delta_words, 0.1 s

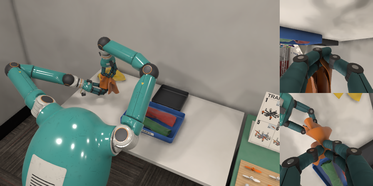R -129 928 1284, 9 98 19, 77 -19 61, 0, tips 0 -13 145, 12 1 146, -12 2 146. L -167 1069 1307, 91 40 12, -13 -1 99, 0, tips 0 2 144, 12 2 145, -12 -3 147. Base. Camera 1163, 3 64 77, 100 -5 0

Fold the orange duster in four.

R right 0t500524487i500482490m500480489 Lt500476484i500517490m500521488 B500500500
